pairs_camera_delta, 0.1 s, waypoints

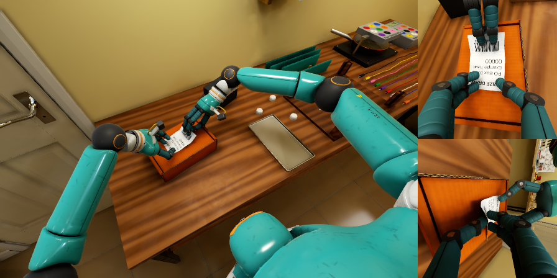R -71 -30 670, -62 75 23, -50 -15 -85, 0, tips 0 -7 145, 12 6 146, -12 5 146. L -141 20 645, 38 9 92, 59 74 -31, 28, tips 0 23 145, 12 -22 146, -12 -22 147. Base. Camera 631, -1 -58 -82

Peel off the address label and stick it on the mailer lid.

R: position x=+0 y=+0 z=+0 thumb thumb_x=+0 thumb_y=+5 thumb_z=-1 index index_x=+0 index_y=-5 index_z=-2 middle middle_x=+0 middle_y=-4 middle_z=-1 | L: position x=-1 y=+4 z=+5 rotation rx=+0.1 ry=+0.0 rz=+0.0 grip=-1 thumb thumb_x=+0 thumb_y=+0 thumb_z=+0 index index_x=+0 index_y=+0 index_z=+0 middle middle_x=+0 middle_y=+0 middle_z=+0 | base forward=+0 left=+0 turn_left=+0.0
